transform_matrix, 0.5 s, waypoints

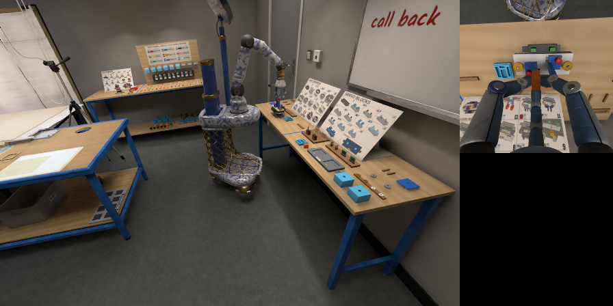R 387 140 878, -1 0 -100, 18 98 0, 13, tips 0 -16 146, 12 7 146, -12 6 146. Base. Camera 366 -1544 1392, -23 82 -53, 97 21 -9
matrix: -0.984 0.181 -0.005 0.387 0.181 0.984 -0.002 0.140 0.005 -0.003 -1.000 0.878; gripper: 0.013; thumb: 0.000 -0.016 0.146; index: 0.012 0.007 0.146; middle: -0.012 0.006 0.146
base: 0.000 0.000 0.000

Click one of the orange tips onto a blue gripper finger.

matrix: -0.977 0.213 -0.006 0.387 0.213 0.977 -0.002 0.139 0.005 -0.003 -1.000 0.861; gripper: 0.000; thumb: 0.001 -0.002 0.139; index: -0.005 -0.004 0.135; middle: 0.003 -0.002 0.136
